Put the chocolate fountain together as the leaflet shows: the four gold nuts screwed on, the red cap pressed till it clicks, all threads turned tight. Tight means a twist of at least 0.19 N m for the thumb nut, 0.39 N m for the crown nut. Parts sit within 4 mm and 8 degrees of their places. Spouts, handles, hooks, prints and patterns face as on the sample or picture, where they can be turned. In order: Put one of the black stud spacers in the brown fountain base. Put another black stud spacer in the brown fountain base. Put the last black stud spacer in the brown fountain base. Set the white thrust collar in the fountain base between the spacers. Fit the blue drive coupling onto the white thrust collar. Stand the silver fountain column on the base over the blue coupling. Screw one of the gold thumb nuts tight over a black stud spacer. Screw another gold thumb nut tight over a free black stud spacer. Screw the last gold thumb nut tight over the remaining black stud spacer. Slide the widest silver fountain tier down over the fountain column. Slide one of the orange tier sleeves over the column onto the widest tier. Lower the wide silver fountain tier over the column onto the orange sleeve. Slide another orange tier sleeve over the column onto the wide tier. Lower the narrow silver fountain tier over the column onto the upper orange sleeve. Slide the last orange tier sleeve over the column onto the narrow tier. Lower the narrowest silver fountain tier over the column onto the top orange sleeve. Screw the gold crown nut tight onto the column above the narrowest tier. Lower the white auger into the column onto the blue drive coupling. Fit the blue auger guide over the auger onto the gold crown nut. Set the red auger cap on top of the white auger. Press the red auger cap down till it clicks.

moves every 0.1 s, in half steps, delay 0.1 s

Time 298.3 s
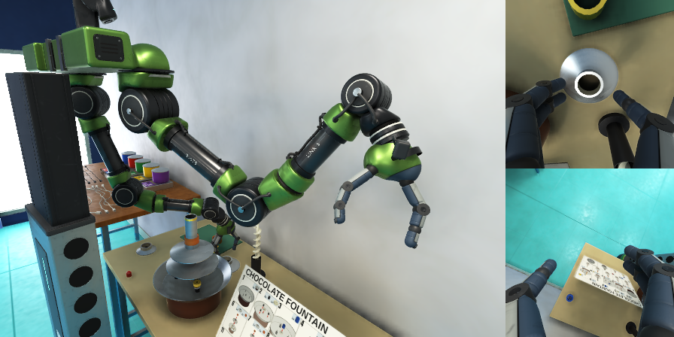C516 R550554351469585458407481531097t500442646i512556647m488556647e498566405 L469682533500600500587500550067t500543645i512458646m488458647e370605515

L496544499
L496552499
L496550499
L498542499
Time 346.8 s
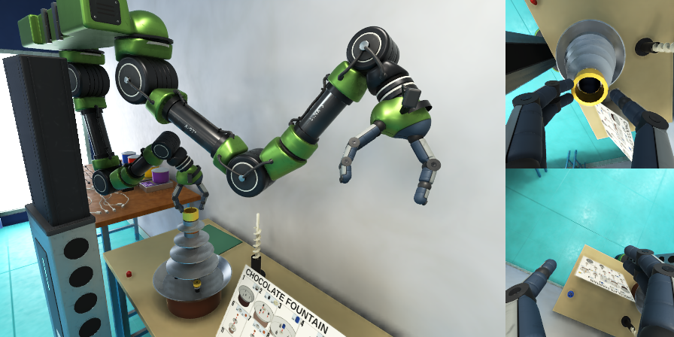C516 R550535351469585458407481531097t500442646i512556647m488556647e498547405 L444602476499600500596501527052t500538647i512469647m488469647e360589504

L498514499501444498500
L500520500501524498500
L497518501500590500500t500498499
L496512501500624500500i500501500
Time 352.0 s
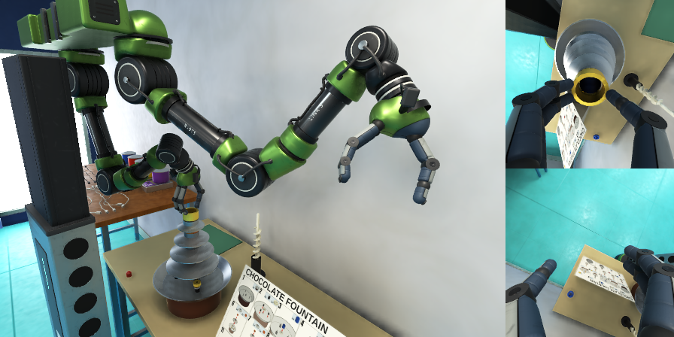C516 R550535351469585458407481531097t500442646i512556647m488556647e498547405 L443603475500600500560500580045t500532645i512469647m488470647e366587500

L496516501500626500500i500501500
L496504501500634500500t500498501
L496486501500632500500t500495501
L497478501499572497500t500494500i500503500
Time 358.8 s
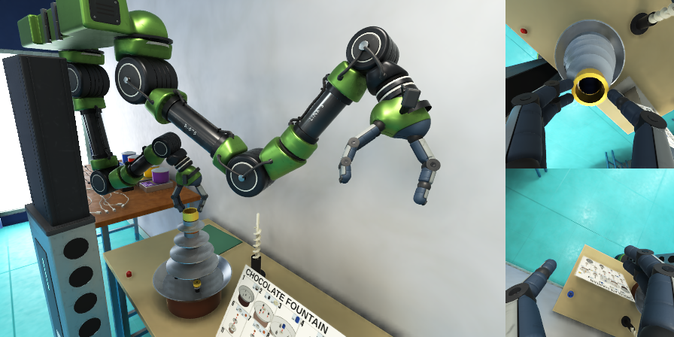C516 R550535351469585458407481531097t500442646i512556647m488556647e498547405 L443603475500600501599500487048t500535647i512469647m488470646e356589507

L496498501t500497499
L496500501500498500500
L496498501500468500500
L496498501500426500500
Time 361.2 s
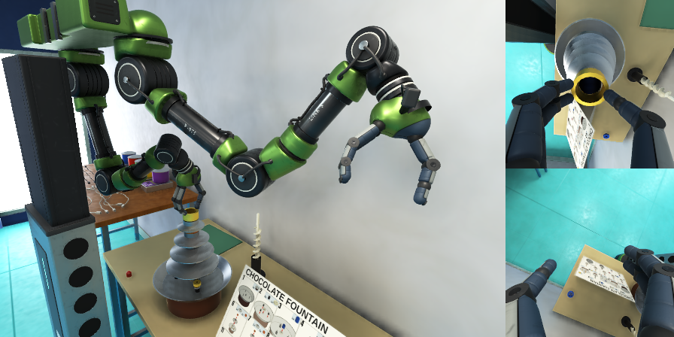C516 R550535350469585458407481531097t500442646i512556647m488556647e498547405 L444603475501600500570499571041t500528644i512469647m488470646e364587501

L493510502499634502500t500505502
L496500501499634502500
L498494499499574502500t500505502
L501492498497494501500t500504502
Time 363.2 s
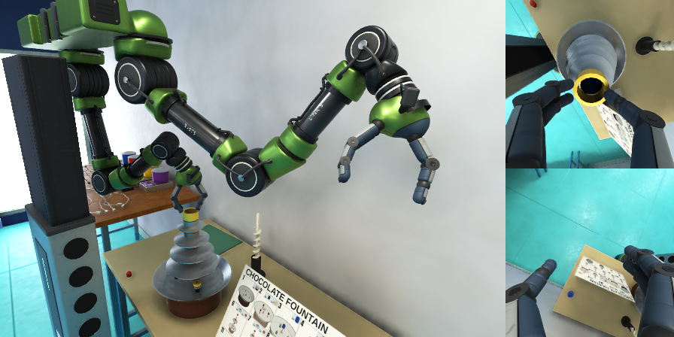C516 R549535350469585458407481531097t500442646i512556647m488556647e498547405 L443603475499600500595501532042t500529645i512470647m488469646e359589504

L500514500501428498500t500504500
L499522502501508498500t500503500
L496524501500580500500
L494520500500620500500t500505502
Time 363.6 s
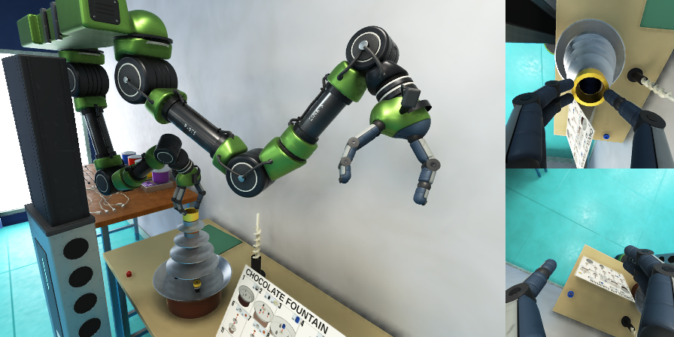C516 R550535350469585458407481531097t500442646i512556647m488556647e498547405 L443603475500600500570500571041t500528644i512470647m488470646e364587501

L494512500499634502500
L496500501499634502500t500505502
L498494499499574502500t500505502
L500492500497494501500
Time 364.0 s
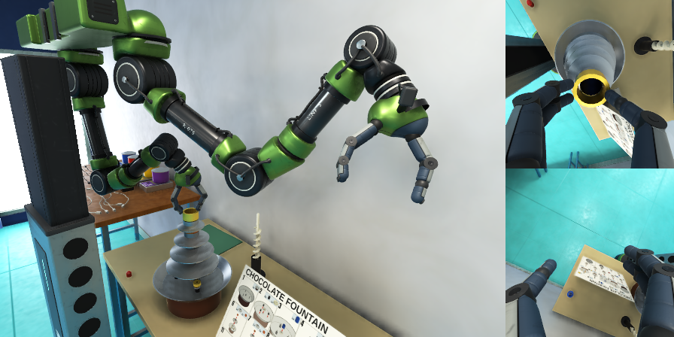C516 R549535351469585458407481531097t500442646i512556647m488556647e498547405 L443603475501600501599499515043t500530645i512470647m488470646e357589506

L501492498498424499500t500504502
L499494497498386499500
L496498499500370500500t500499500
L496504499501370498500t500497499
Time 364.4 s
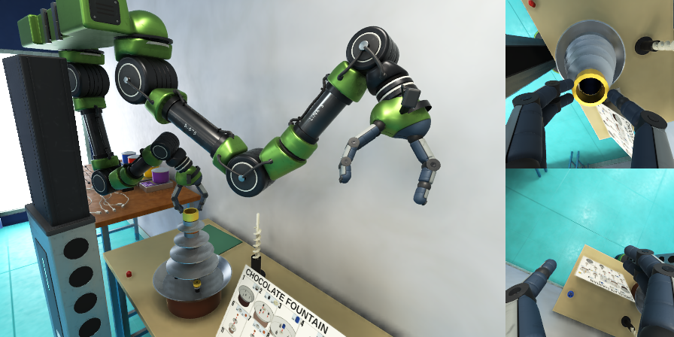C516 R550535350469585458407481531097t500442646i512556647m488556647e498547405 L443603475499600500595500532048t500535647i512470647m488470646e359589504

L498514499501428498500
L498522499501508498500
L498522499500580500500
L494518500499618502500t500499500
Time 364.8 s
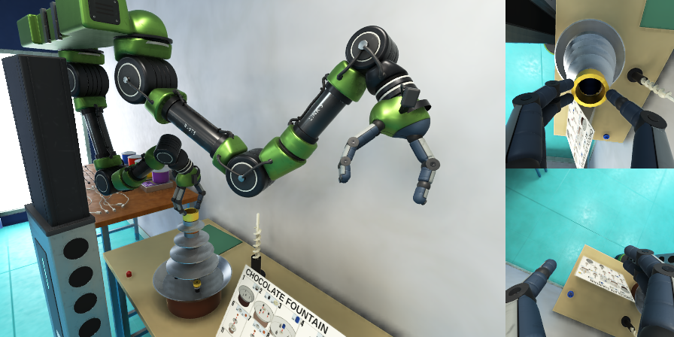C516 R550535350469585458407481531097t500442646i512556647m488556647e498547405 L443604475500600500570500571045t500532646i512469647m488470646e364587501

L494506500500634500500
L496488501498634499500t500494499
L496478499499574497500
L497478497499494497500t500492499
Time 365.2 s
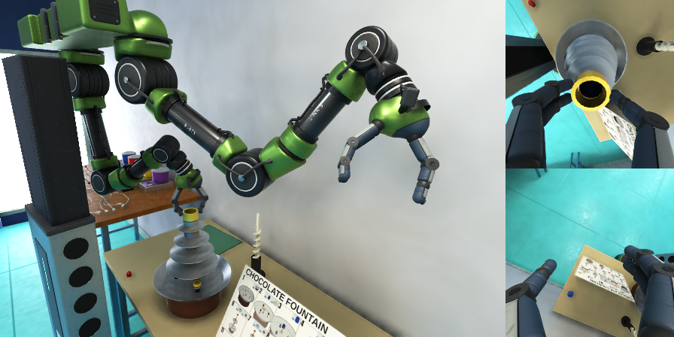C516 R550535351469585458407481531097t500442646i512556647m488556647e498547405 L443606476499600501597501524050t500536646i512469647m488468647e357589506

L497482497499424496500t500491499
L497490497501386498500
L498500499501370498500t500499500
L501506498501370498500t500501500
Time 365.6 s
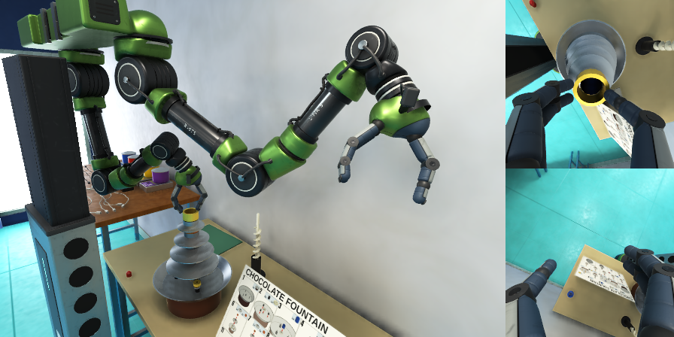C516 R549535350469585458407481531097t500442646i512556647m488556647e498547405 L443603475499600500595501532042t500529645i512469647m488469646e359589504

L500514500501428498500t500503500
L498522499501508498500
L496524501500580500500t500504501
L493520502499620502500
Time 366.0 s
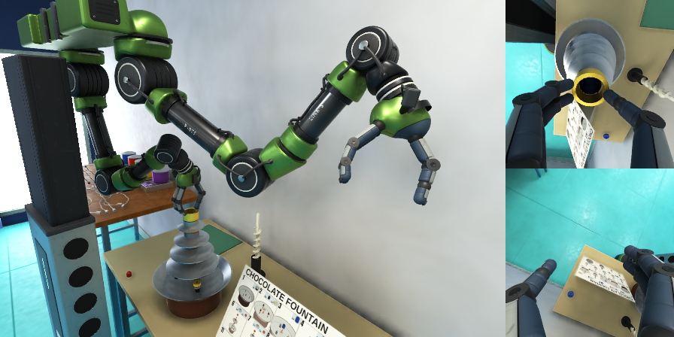C516 R550535350469585458407481531097t500442646i512556647m488556647e498547405 L443604475500600500570499571041t500528644i512469647m488470646e364587501

L493510502499634502500t500506502
L496498501499636502500t500506503
L498494499499608502500
L501494498
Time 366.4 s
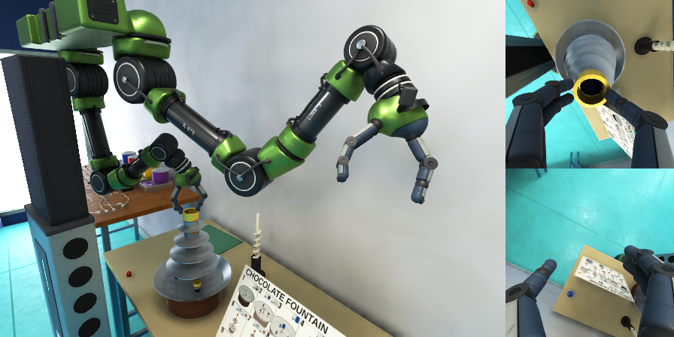C516 R549535351469585458407481531097t500442646i512556647m488556647e498547405 L443604476500600501599500515044t500531644i512470647m488470646e357589506

L501496498498534499500t500504502
Lt500503501
Lt500501500
Lt500498499
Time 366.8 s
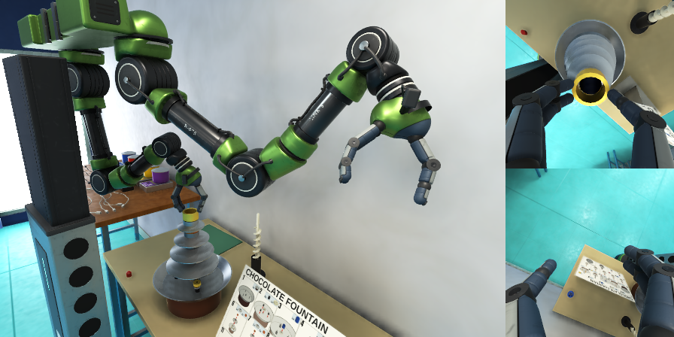C516 R550535350469585458407481531097t500442646i512556647m488556647e498547405 L443603475500600501599500486048t500535647i512470647m488470646e356590507

L497498501500498500500t500497499
L498498499500466500500t500497499
L500496500500426500500
L499496497500392500500
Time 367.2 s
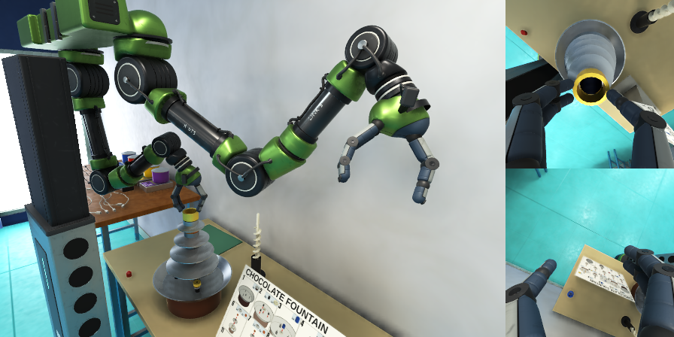C516 R549535351469585458407481531097t500442646i512556647m488556647e498547405 L443603476500600500599500489046t500533646i512470647m488470646e356589507

L499496497501372498500
L498500499501364498500
L498506499501368498500
L498514499501428498500
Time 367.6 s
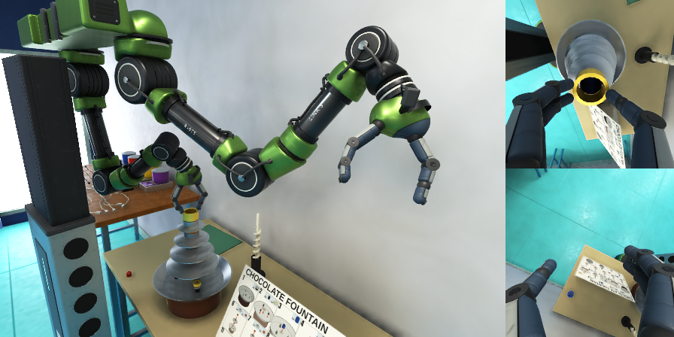C516 R550535350469585458407481531097t500442646i512556647m488556647e498547405 L443603475499600500588501548045t500532646i512470647m488470646e361588503

L498522499501510498500
L497522501500580500500
L496518501500618500500
L496508501500634500500
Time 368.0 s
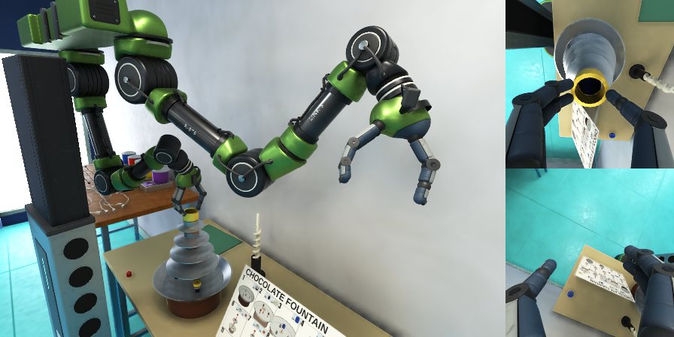C516 R550535350469585458407481531097t500442646i512556647m488556647e498547405 L443604475500600500578500562046t500532645i512469647m488469646e362588502

L496494501500634500500
L496484501500574500500t500495500
L496480499499494497500t500494499
L497484497499424497500t500493499
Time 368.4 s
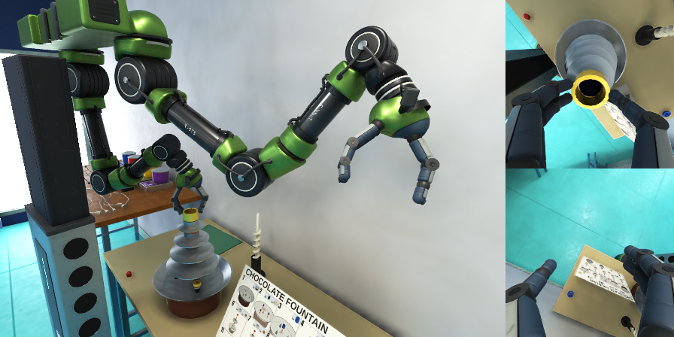C516 R550535351469585458407481531097t500442646i512556647m488556647e498547405 L443604476499600501600501503050t500536646i512468647m488468647e357589506

L497492497501384498500t500495499
L498500499501368498500t500499500
L500506500501368498500t500502500
L500514500501430498500
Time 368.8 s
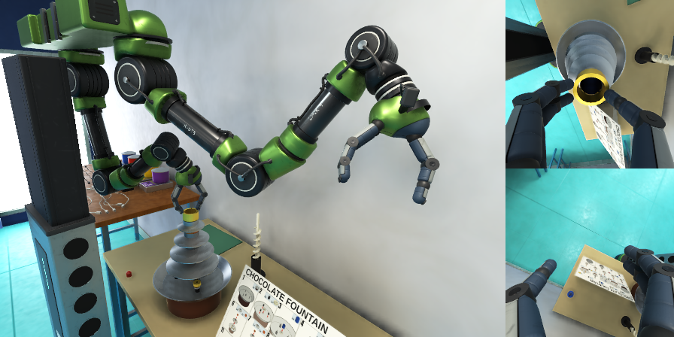C516 R549535350469585458407481531097t500442646i512556647m488556647e498547405 L443603475499600500588501548042t500529645i512469647m488470646e361588503

L498522499501510498500
L496522501500580500500
L493518502500618500500t500503501
L495508502499634502500t500503502
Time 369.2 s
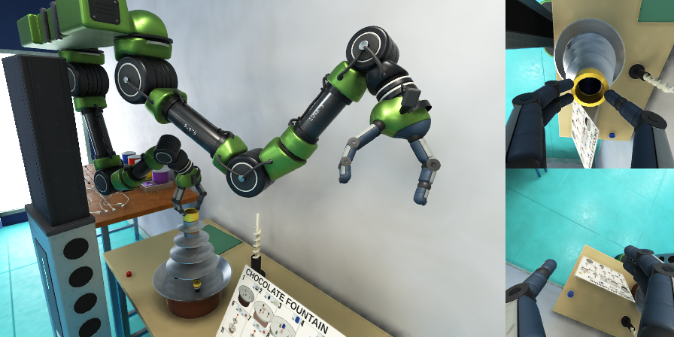C516 R550535350469585458407481531097t500442646i512556647m488556647e498547405 L443604475500600500578499562043t500530644i512469647m488470646e362588502

L496496501499634502500
L498492499499574502500
L499490497498494499500t500502502
L499492497498424499500
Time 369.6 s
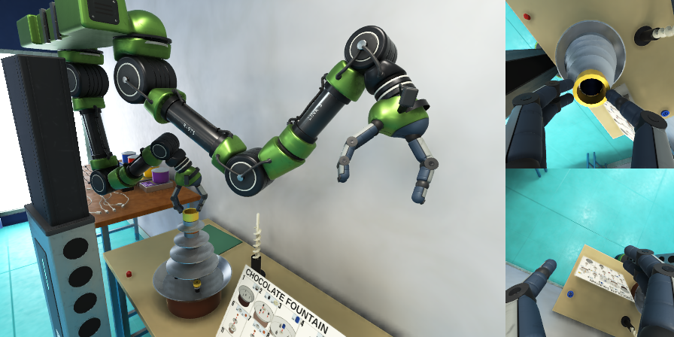C516 R549535351469585458407481531097t500442646i512556647m488556647e498547405 L443603476500600501600500503045t500532645i512470647m488470646e357589506

L497494497498386499500
L496500499501370498500t500499499
L498504499501370498500
L500514500501428498500
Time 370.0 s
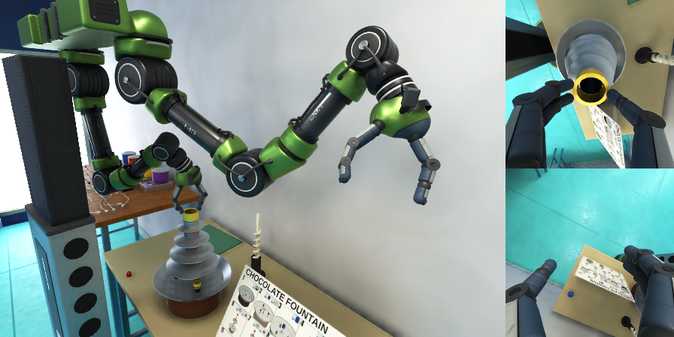C516 R550535350469585458407481531097t500442646i512556647m488556647e498547405 L443603475499600500588501548046t500533647i512470647m488470646e361588503

L500522500501508498500
L498522499500580500500t500499500
L494518500500620500500
L494504500500634500500
